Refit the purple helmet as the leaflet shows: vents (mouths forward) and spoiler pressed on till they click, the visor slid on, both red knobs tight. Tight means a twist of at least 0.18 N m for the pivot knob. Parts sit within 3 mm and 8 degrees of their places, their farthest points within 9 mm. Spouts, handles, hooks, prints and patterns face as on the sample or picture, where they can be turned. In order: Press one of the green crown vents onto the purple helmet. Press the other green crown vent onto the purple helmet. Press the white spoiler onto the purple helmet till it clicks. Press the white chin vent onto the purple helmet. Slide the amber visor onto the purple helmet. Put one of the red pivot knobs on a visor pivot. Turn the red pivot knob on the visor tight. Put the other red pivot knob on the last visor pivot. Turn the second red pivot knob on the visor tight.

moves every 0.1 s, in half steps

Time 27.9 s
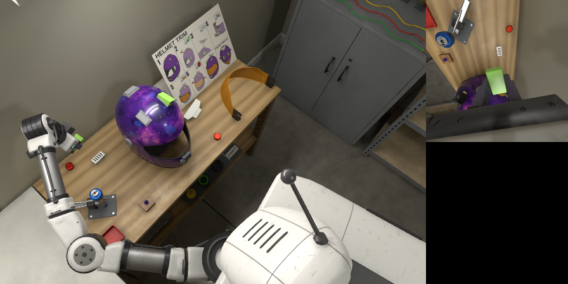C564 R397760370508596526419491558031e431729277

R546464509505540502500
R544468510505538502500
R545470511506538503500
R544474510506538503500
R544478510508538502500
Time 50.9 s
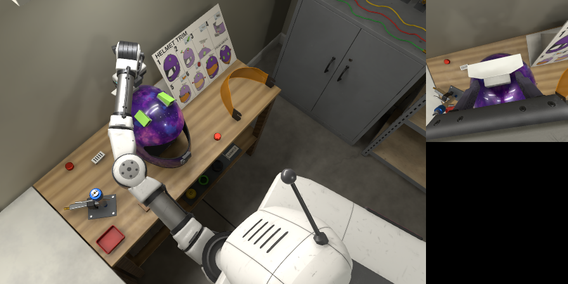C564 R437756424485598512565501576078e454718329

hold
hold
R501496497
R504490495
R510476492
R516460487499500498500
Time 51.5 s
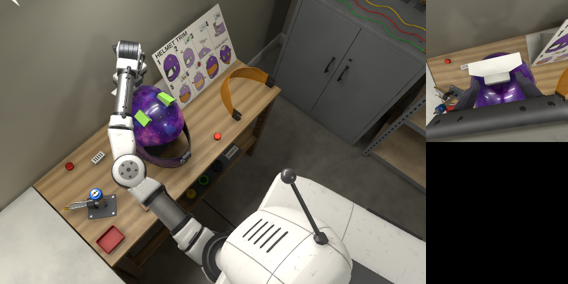C564 R438754423484598512565501576078e454717328

R501454477504498503500
R469460469510498510500
R434476459515496519500
R413494450517496523500e447490413
R407514444516496521500
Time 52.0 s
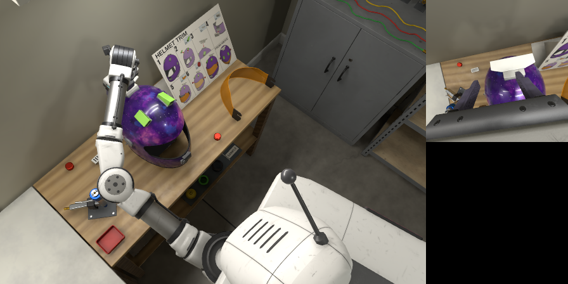C564 R428746414473594521563501578078e446714315

R410532440515498519500
R416550444514498517500
R424562446513498516500e461532414
R434574452512498514500
R442582457510498513500
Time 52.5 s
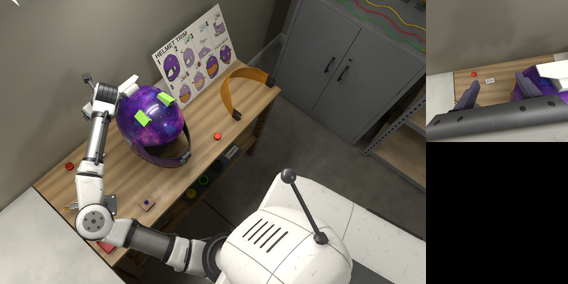C564 R407759399459586531562501579078e435721292

R449590462510498513500
R456598467509498511500e484550447
R466602471509498511500e488552458
R471604477508498510500e491558468
R479606482508498510500e494560473
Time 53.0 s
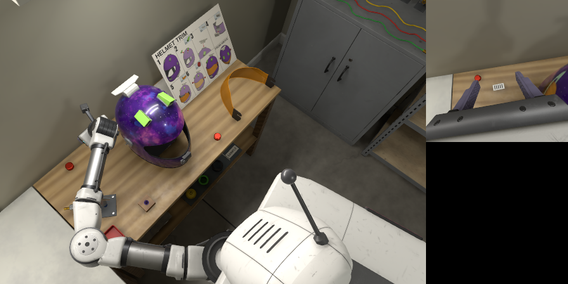C564 R397784391450579536560501580078e431735280

R483608486507498508500
R489612488507500508500
R491610491507500508500
R493606492507498508500
R494594494506498506500
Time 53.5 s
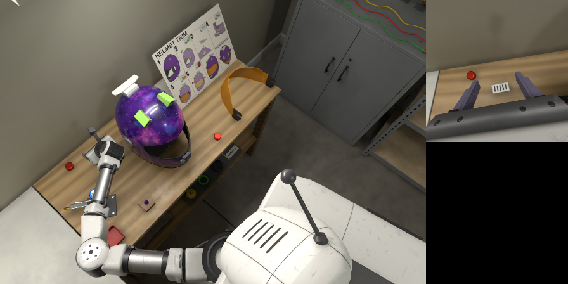C564 R394812388444573540559501580078e431752276

R495572496505500504500
R496548497
R498526497501500502500
hold
R500502500
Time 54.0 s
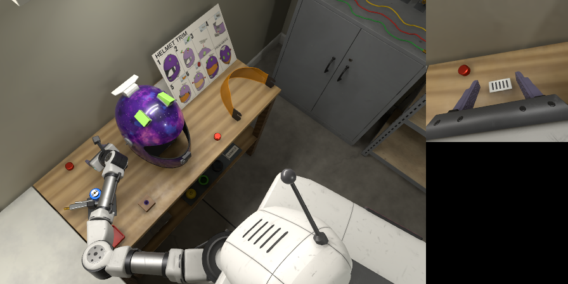C564 R393824387443570542559500580078e433760276

hold
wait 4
R501516502
R499532503500502500500
R499538503
R498532501
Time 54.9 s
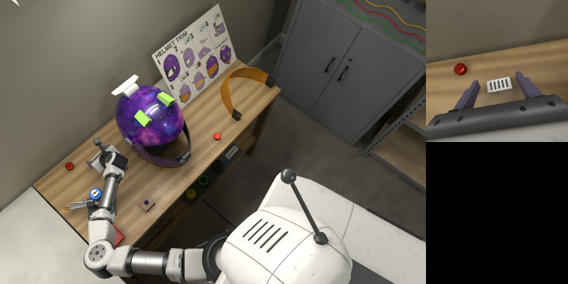C564 R393829388443570542560500580078e433762277

R503524501
R500514500
hold
R500502500
R500500500500500500460
R500500500500500500460
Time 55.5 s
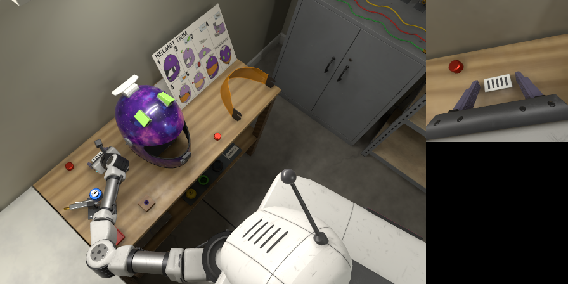C564 R393832388443570543560500580078e434764277

R500500500500500500460
hold
R500500500500500500460
R500500500500500500490
R500500500500500500490
R500492500500500500490
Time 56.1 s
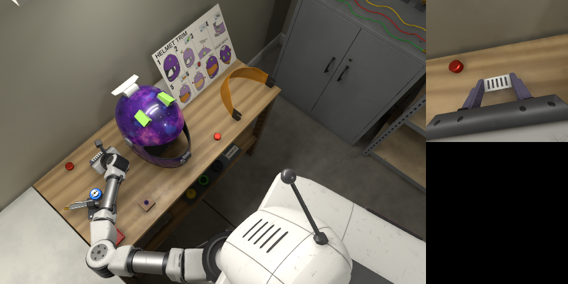C564 R393832388443570543560500580055e434764277

R500482500e496482500
R500464500
R500454500
R500460500
R500472500
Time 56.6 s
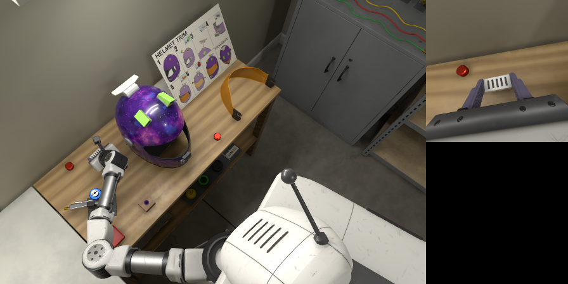C564 R393824388443570543560500580055e433759276

R500486500
hold
R500500500
hold
R500498500
R502490499502498499500
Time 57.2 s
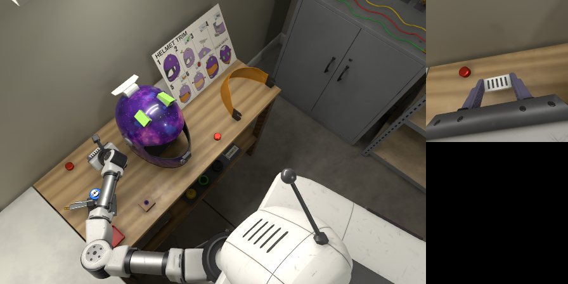C564 R393822388443570543560500580055e432758276

R503478498504494495500
R507458496510488492500
R510438492515482489500
R516420491519478485500
R519412489520474482500
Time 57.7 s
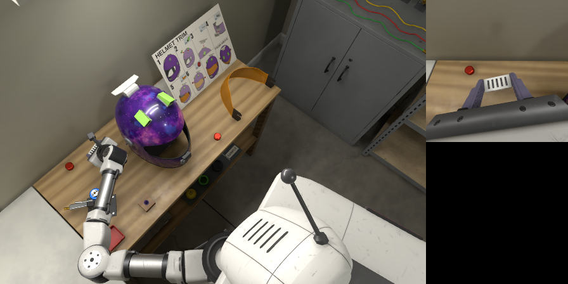C564 R396807387443570543547485587055e432755273

R524410489522472481500
R526414490523472483500
R530420488523472483500
R533424489520474482500e498486492
R538428490520474482500e498486497
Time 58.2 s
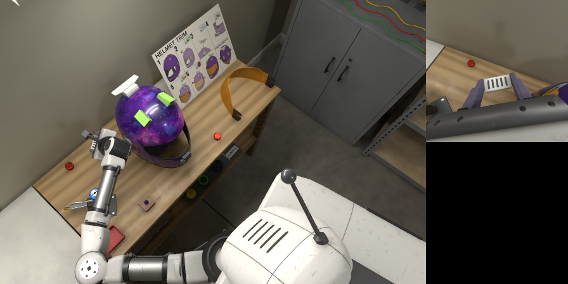C564 R404786384444571543521462590055e431752269

R543432490522472481500e498488501
R546438488522472481500e500500504
R548444487522472481500e500502504
R550448488521474484500
R553452489521474484500
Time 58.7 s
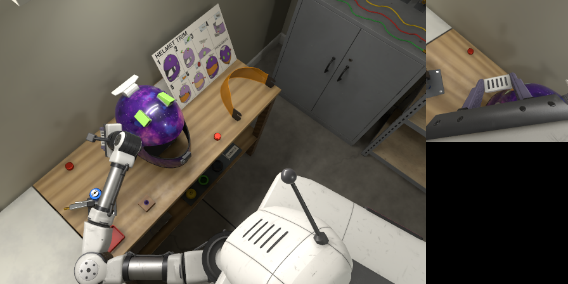C564 R416771381444571543493444583055e431751269

R556456489522472481500
R558462488522472481500
R559468487520472482500
R560470489520472482500
R562474488520472482500e500496525
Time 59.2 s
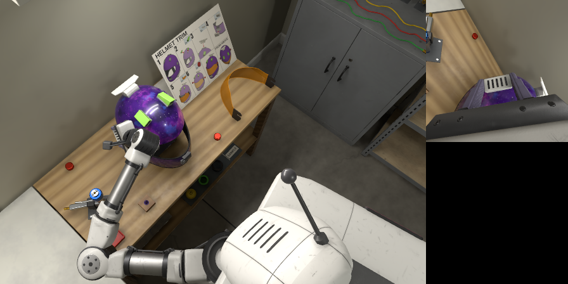C564 R432762378445572543464433565055e432754275

R563478490522472481500e496472514
R564482487522472481500e495454512
R565486489520474482500e495446512
R566492491520474482500e497440511
R564494492522472481500e500440516
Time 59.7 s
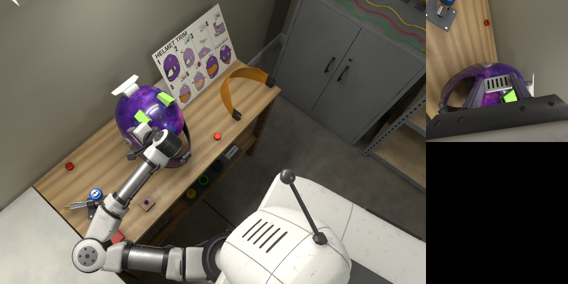C564 R448758375446572543440431540055e431743278

R565500489522472481500e503444517
R565506489519472480500e504442519
R564508492519472480500e505440522
R562510493522472481500e509442525
R562516493522472481500e514442529
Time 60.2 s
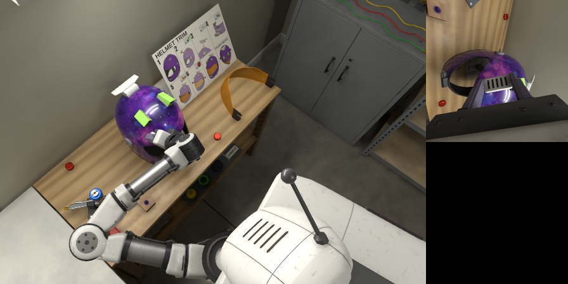C564 R465760373446572543423437509055e432728284

R561520494522472481500e515444531
R559526495519472480500e513458536
R554528495519472480500e515466540
R554532495521472479500e516476541
R552536494522472481500e514492545
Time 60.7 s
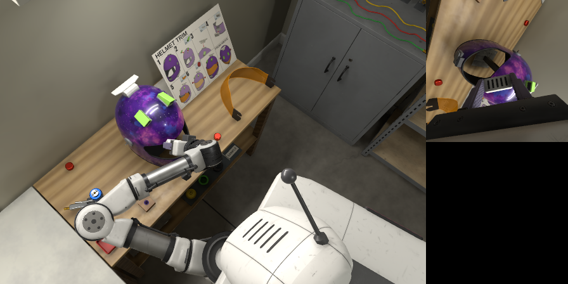C564 R479767372447573543415451478055e436717294

R548540496520472482500e516492549
R545544498520472482500e517496550
R541546500520472482500e517504550
R538550499521472479500e519504547
R534554499521472479500e515518544
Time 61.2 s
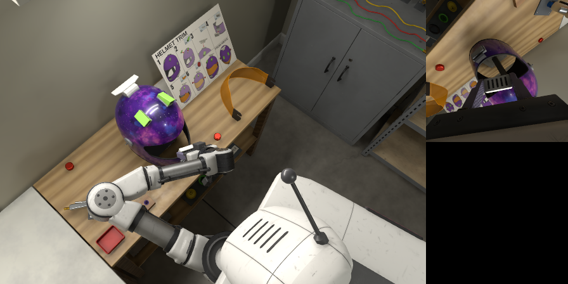C564 R490779371448573544418471450055e441717307

R531558501520472482500e515530547
R526564502519472480500e517526543
R520564503519472480500e516526537
R517558502518474483500e508536530
R515550503516478487500e506546527
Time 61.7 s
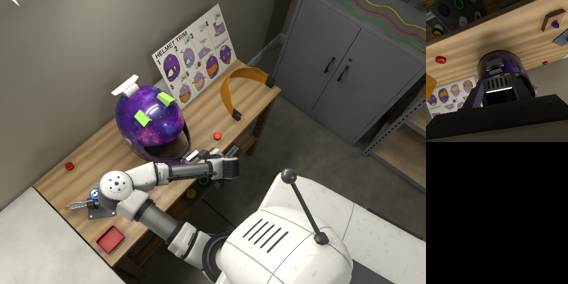C564 R496794372448574544431494428055e444724317

R511536503510484490500e505538518
R505524502506490494500e500526509
R503510501503496496500e502510503
hold
hold
